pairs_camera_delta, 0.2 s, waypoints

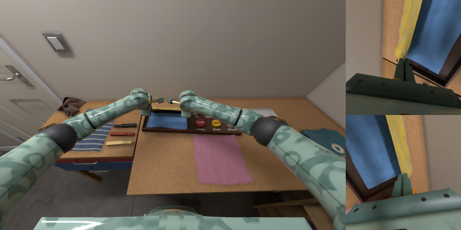R 71 -29 696, 2 14 99, 3 -99 14, 2. L -138 -38 704, 3 14 99, -4 99 -14, 3. Base. Head 0 49. Camera 592, 0 -66 -75

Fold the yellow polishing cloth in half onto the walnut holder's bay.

R: position x=+0 y=+27 z=-3 rotation rx=+0.6 ry=+0.4 rz=-0.1 grip=+1 | L: position x=-2 y=+28 z=-3 rotation rx=+0.3 ry=+0.1 rz=+0.5 grip=+1 | base forward=+0 left=+1 turn_left=+0.0 | head pan=-0.2 tilt=+0.0
